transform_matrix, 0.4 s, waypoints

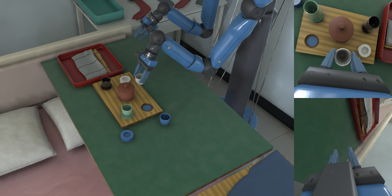R 502 -235 87, 67 0 -75, 75 0 67, 33. L 590 156 94, 43 13 -89, 28 -96 0, 49. Base. Camera 884 1376 1097, -20 -71 -67, -97 25 2
right matrix: -0.003 0.746 0.666 0.502 1.000 0.001 0.003 -0.235 0.002 0.666 -0.746 0.087; gripper: 0.033
left matrix: 0.859 0.277 0.431 0.590 0.246 -0.961 0.127 0.156 0.449 -0.003 -0.894 0.094; gripper: 0.049
base: 0.000 0.000 0.000

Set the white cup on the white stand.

left matrix: 0.874 0.195 0.445 0.619 0.174 -0.981 0.088 0.098 0.453 0.000 -0.891 0.092; gripper: 0.044
